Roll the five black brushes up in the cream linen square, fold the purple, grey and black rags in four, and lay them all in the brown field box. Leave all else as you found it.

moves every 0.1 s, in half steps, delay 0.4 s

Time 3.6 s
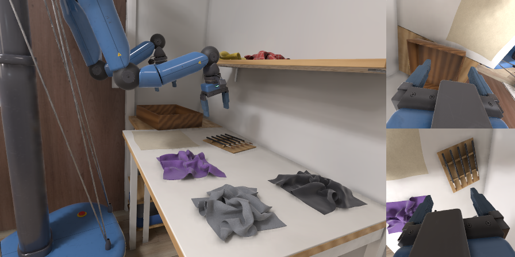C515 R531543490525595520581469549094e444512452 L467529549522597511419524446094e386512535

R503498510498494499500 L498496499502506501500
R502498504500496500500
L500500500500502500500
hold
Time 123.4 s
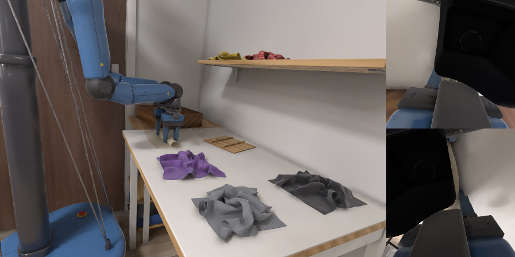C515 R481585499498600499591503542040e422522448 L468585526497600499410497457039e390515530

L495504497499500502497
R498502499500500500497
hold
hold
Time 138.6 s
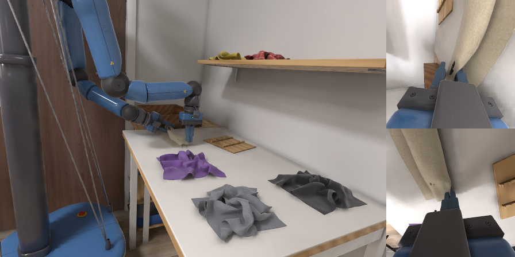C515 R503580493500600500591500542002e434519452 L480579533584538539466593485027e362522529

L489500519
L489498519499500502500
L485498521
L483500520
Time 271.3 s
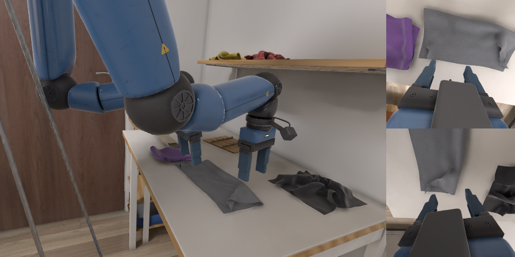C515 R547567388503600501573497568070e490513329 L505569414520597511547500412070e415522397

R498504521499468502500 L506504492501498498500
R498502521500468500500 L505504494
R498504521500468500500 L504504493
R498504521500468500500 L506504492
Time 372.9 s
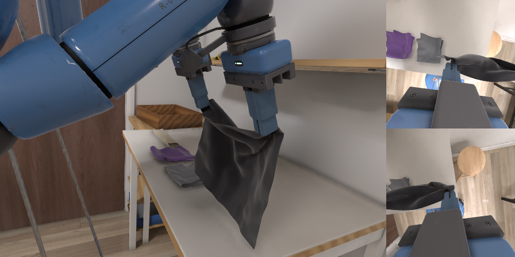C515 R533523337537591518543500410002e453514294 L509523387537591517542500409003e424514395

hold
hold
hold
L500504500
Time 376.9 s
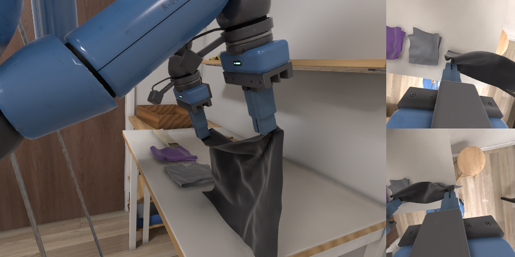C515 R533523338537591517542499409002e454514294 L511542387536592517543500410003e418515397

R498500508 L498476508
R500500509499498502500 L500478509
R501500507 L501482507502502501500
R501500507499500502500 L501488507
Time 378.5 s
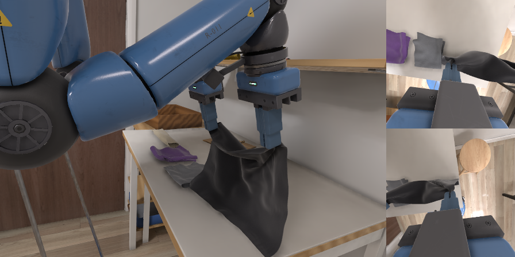C515 R539531345528595513542500409002e464515300 L517538394528595513542500409003e428514396

R537534516497500505500 L535536515496500507500
R535534515496500507500 L535536515497500505500
R535534515496500507500 L534534517497500505500
R537534516499500506500 L532534516497500505500
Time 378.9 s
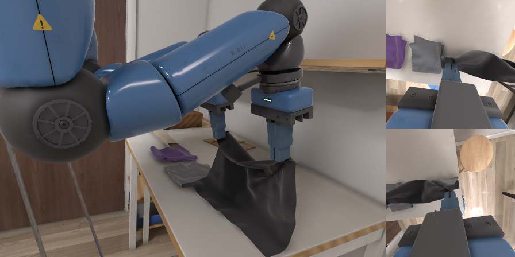C515 R546539349523597511542500409002e470514304 L524546398522597511542500409003e434513396

R540534518499500506500 L537534516496500507500
R542536519496500507500 L540536518496500507500
R544538520496500507500 L544538520497500505500
R545538521496500507500 L544538520497500505500
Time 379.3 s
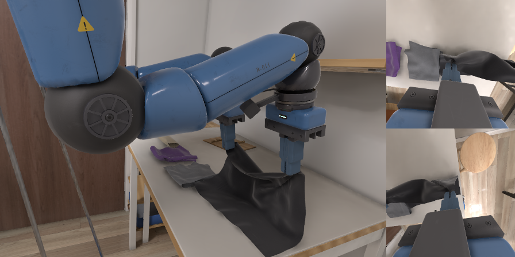C515 R554547353517598508542500409002e478513308 L532554402517598508542500409003e442511397

R545538521497500505500 L542536519496500507500
R542536519497500505500 L539536520496500507500
R534532517497500505500 L534532517499500506500
R529528515497500505500 L528526512499500506500
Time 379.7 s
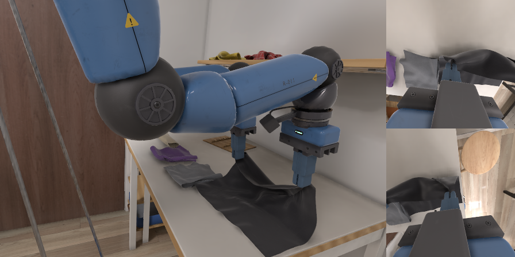C515 R564556357511599506542500409002e487510313 L541563406512599506542500409003e452508399

R516524508497500505500 L517518506497500505500
R505520503498500504500 L505512503498500504500
R493516496498500504500 L493508496498500504500
R484512492498500504500 L486504493498500504500
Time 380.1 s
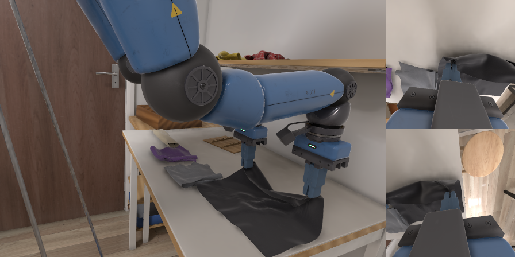C515 R573564361506600503542500409002e498505319 L549570410506600504542501409003e465501401

R475510487498500504500 L479504489497500505500
R471510485497500505500 L475504487
R471510485 L474504489498500504500
R470510485 L474504489
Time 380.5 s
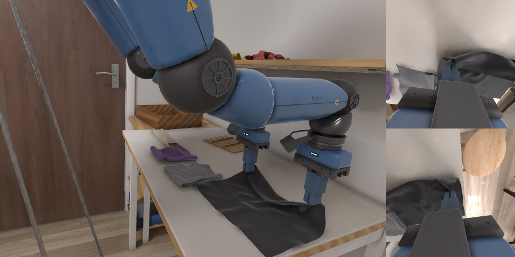C515 R573568361503600501542500409002e502503321 L550573410503600502542500409003e470498402

R468512484499500502500 L473506486
R467512485 L471508485
R465514485 L470508485
R463516481 L468510484
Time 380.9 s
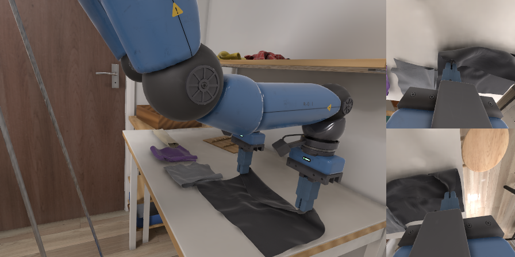C515 R567571358500600500542500409002e498505319 L545574407500600500542500409003e467500401

R464516482 L468510484
R468514484 L470508485
R475510487 L477506488
R484506492 L486504493
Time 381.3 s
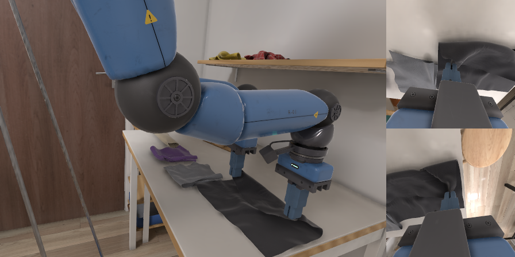C515 R560574355500600500542500409002e492508316 L538576404500600500542500409003e460504400

R493502496
hold
L500500500
hold
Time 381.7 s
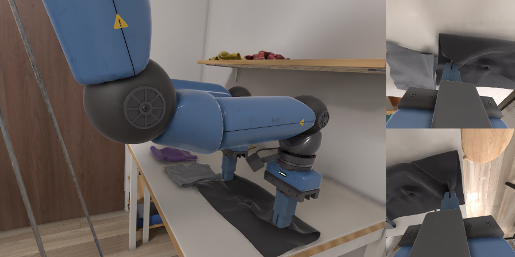C515 R553576351500600500542500409002e485511312 L532578401500600500542500409003e454507398

hold
hold
R496500498 L496500498
R493502496 L490500497
R489504495 L483502494
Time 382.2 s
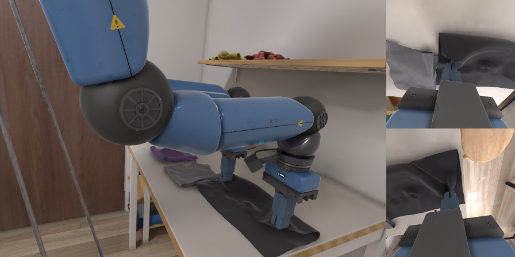C515 R553577351500600500542500409002e484511311 L532578401500600500542500409003e453507398

R485504495501500498500 L476502490
R481504493 L472502488
R482504491 L470502489
R482504491 L470502489
R484506492 L471504490
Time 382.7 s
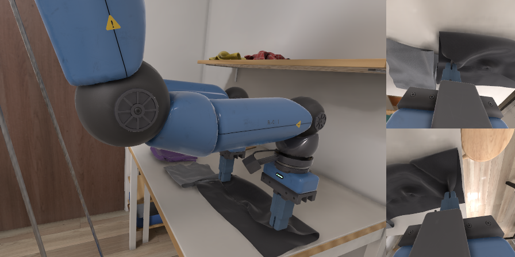C515 R552577350500600500542500409002e483512311 L530578400500600500542500409003e451508398

R483506494 L476504490500498500500
R483508494 L478506491
R484508492 L476506490
R484508492 L476508490
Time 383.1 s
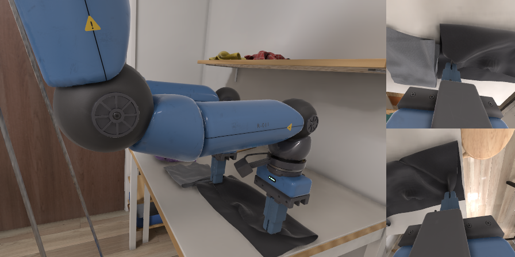C515 R548578349500600500542500409002e479513308 L524579398500600500542500409003e444511397

R486508493 L478508491
R488508494 L479508492
R491506495 L485504495
R493504496 L490504497
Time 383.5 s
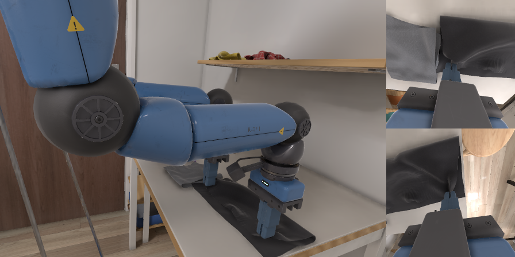C515 R544580347500600500542500409002e476514307 L518580396500600500543500410003e439512397

L496502498
hold
hold
R498502499 L496500498
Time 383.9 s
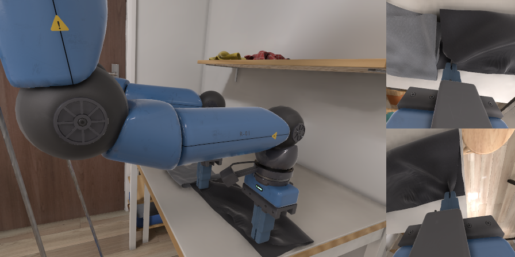C515 R542581346500600500542500409002e473514305 L514581394500600500543500410003e435513397

R495502497 L493502496
R491504495 L488504496
R489504495 L488504496
R490504493 L488502496500502500500
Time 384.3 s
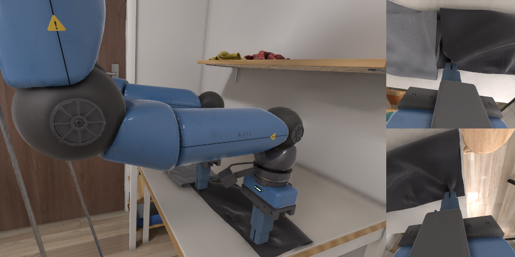C515 R541582346500600500542500409002e473514305 L514582394500600500543500410003e434513396

R492504494499500502524 L490502497500502500513
L495502502
R499502497
R500502496 L499500502
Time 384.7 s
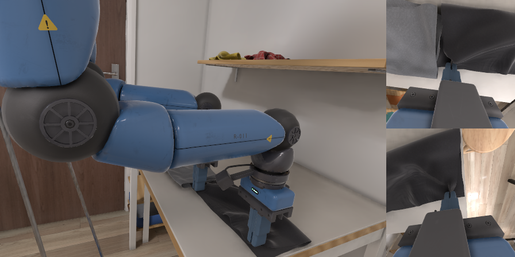C515 R540583345501600500542500409002e471514304 L511583393500600500542500409003e433513396

R501502494
R504500493 L499498502
R504498493 L499498502
R503500495 L498500504
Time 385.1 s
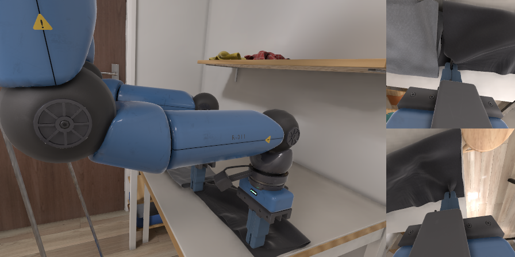C515 R539583344500600500542500409002e470514304 L510583393500600500542500409005e431514396

R504500493 L498500504
R505500491
R503500490 L497498501
R503500490 L496496503
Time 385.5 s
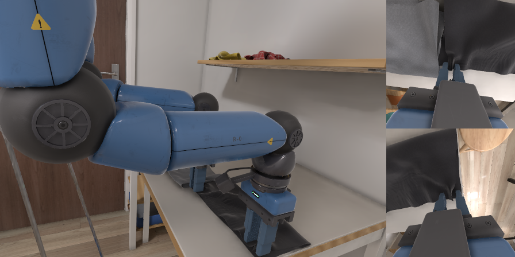C515 R539583342500600500542500409026e470514303 L510583393500600500542500409016e431514397

R503500490 L496496503
R506500488 L496496503
R508500484 L496492503
R506498483 L496488503
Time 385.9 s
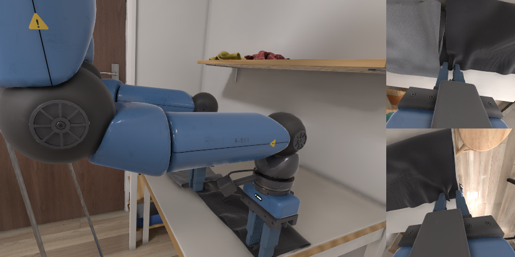C515 R540583340500600500542500409026e470514303 L510583394500600500542500409016e431514397

R506498483 L496486503
R507498481 L496484503
R506496483 L497482505
R505490487 L499480506
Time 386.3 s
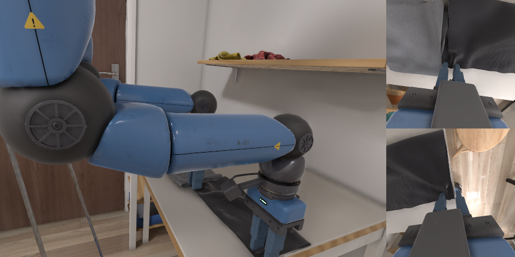C515 R542583337500600500542500409026e470514303 L509581395500600500542500409016e430514397

R503486490 L501480507
R502478492 L503478508501500498500
R500472491 L506478510502500496500
R499470493 L508476511502500496500
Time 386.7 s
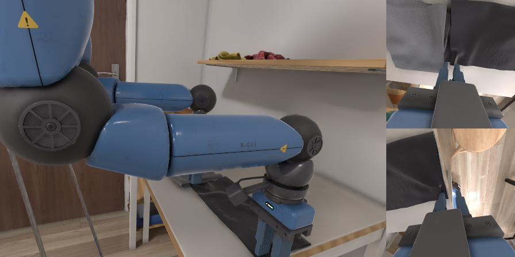C515 R543583334500600500542500409026e470514302 L508578396500600500542500409016e429514397

R496468494500500500524 L511476510502500496534
R493466501502500496500 L515474510501506498500
R487466507503500495500 L520474510500514500500
R479464514505500491500 L527472509499524502500
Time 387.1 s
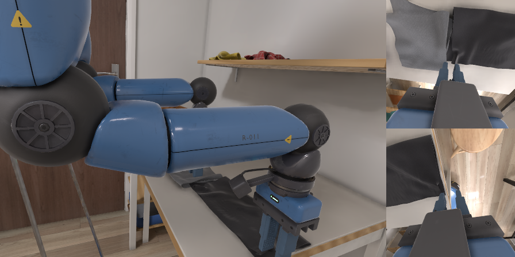C515 R543577332500600500542500409026e469514302 L509573397502600501542500409016e428514397

R477460519506500488500 L529470510498528504500
R475462523507500486500 L530472511500530504500
R476466521506500488500 L529476508501530503500
R480474517505500489500 L524482506499522502500
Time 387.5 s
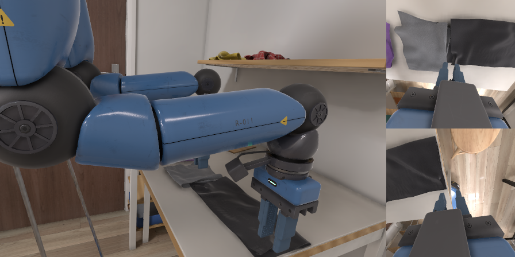C515 R541570332503600502542500409026e467515301 L513567400503600501535500406021e431514397

R488484514504500493500 L513488505499514502500
R495492506502500496500 L507494504500508500500
R499498502 L502498501
R500500500
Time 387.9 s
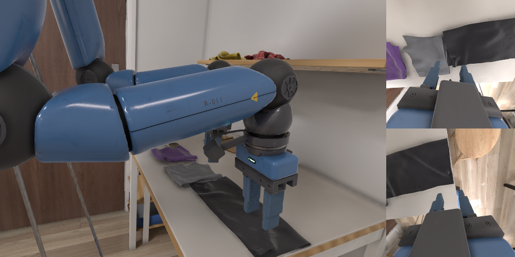C515 R536562337513599506542500409046e459514297 L519562402500600500513500401050e439512398

hold
R500500500500500500520 L500500500500500500520
L500500500500502500500
R499500502 L502500501500504500500
R498500504 L503500499500506500500
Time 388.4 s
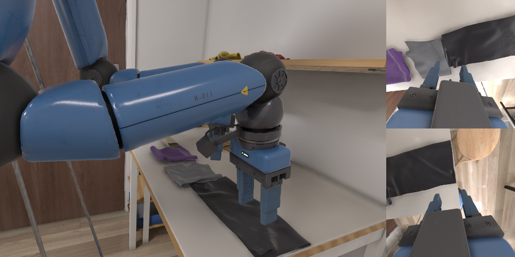C515 R535561338516598508542500409050e456514296 L521560402500600500508500400050e442511398

R498502504 L504500500500510500500
R498502504 L506500501500514500500
R497502505501498498500 L508500502500516500500
R496504507 L508502502500520500500
R495504509 L508502502500522500500
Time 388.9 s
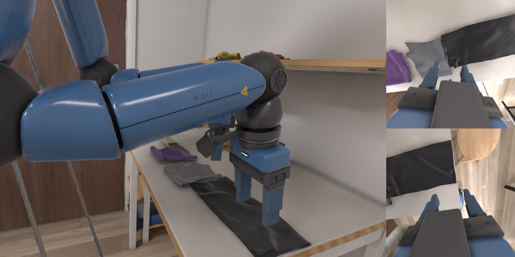C515 R535561339516598508542500409069e456514296 L521561402500600500506500400060e442511398

R495504511 L510502503503524499500
R496504512 L510502503503528499500
R496504512501500498500 L511502501500530500500
R495504511 L513502502500530500500
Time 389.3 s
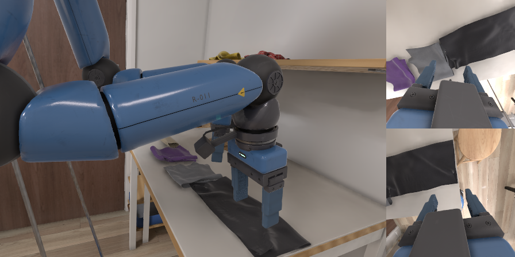C515 R534561340516598508543500410070e456514295 L523561402500600500493500400070e444511398

R495506511 L513502502501532498500
R495506513501498498500 L513504502501534498500
R495504513 L513504502502534501500
R494504512 L513502502502534501500
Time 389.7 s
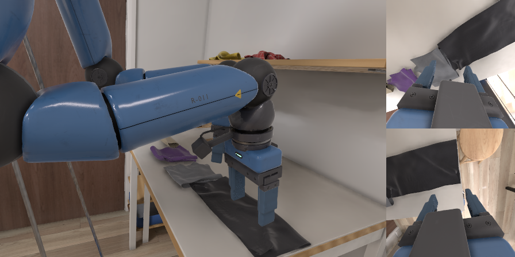C515 R533562342517598508543500410070e456514295 L525562403500600501472501404070e445510398

R494506512 L513502500501534498500
R495506515501498498500 L513504500501536498500
R495506515 L513504500500536500500
R494506512 L513504500500536500500
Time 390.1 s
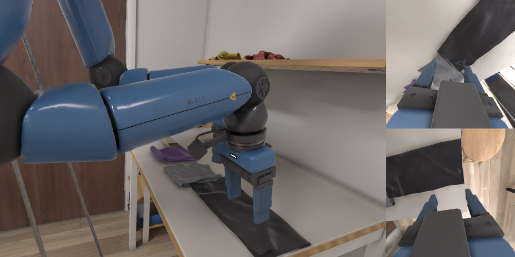C515 R532564345518598509544500410070e456514295 L528562403501600501449501414070e448509399

R495506513501500498500 L513504500501534498500
R495506513 L512504499503534499500
R496506512 L512502499503534499500
R496506512501498498500 L511502497500534500500
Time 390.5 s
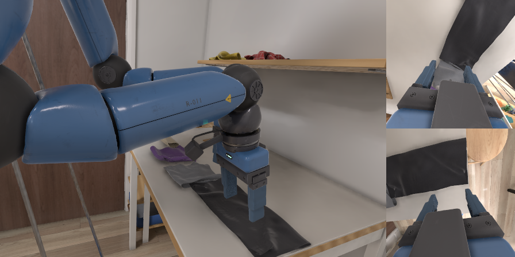C515 R531565348519598509545500410070e457514294 L530563403501600502430502429070e450509399

R496506512 L511504497500532500500
R495504511 L511504497500528500500
R496504512 L509504496500528500500
R496504512 L507504495500528500500
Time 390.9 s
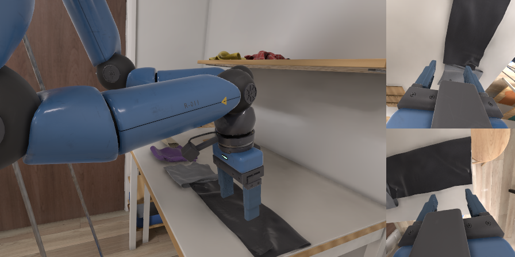C515 R530567351519598509545500410070e457514294 L534564403502600502412503453070e452508399

R497504510 L507504495500528500500
R497504510501500498500 L508504493500528500500
R496506512 L509504491500528500500
R496506512 L509504491500530500500
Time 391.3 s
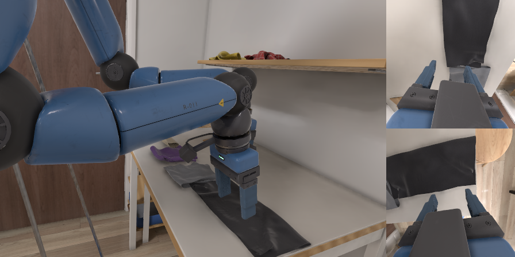C515 R529568354520597510545500411070e458514295 L536565403503600502403503474070e455507399

R496504512 L511504492502530501500
R496504512 L512504490502530501500
R497506510 L510506489500530500500
R497506510501500498500 L510506489499530502500
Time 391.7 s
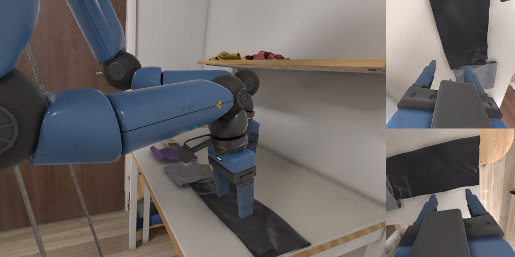C515 R528569356521597510545500411070e458514295 L538566401503600501400503496070e456506398

R496504512 L511504488499530502500
R496504512 L511504488500530500500
R499506511 L511506488500530500500
R497506510 L511506488500528500500
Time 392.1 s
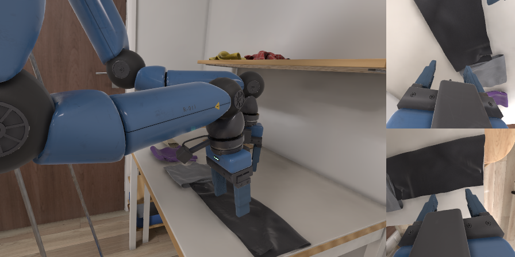C515 R528570358521597510545500411070e459514296 L540567399502600501401502516070e459505397

R497506510 L511506488500528500500
R499506511503500499500 L511506488500528500500
R498506513 L511506488500526500500
R497506510 L509506487500524500500
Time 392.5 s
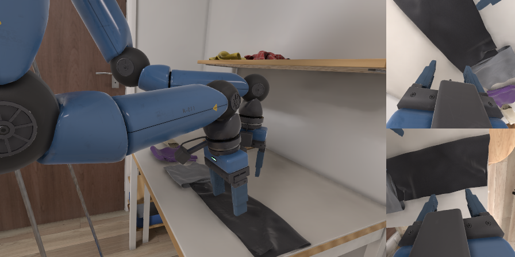C515 R527571361522597510545499411070e460515296 L542569397502600501408501539070e462503397

R498504508 L509508487499524502500
R500504509 L511506488499522502500
R500506509 L511506488500520500500
R500508509501500498500 L508508488500518500500
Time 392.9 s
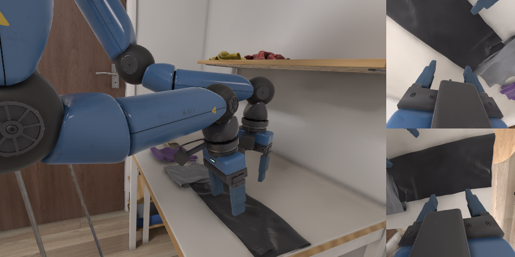C515 R527573363522597511545500411070e461515297 L545570394501600500420501560070e465501396

R499506506 L508508488500516500500
R499506506 L505506489500514500500
R499506506 L505508489500512500500
R502508505 L505508489500512500500
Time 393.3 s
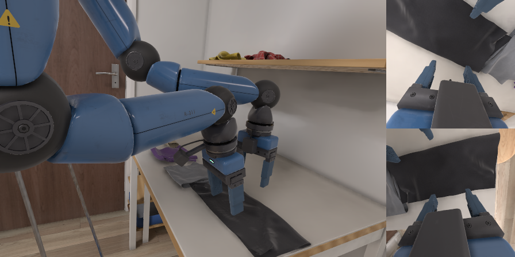C515 R527574365522597511545500411070e462515298 L547572391500600500431500573070e468499395

R502510505 L505510489500510500500
R502510505 L505512489500510500500
R502510505499500502500 L504512488500510500500
R502510505 L505512487501508498500
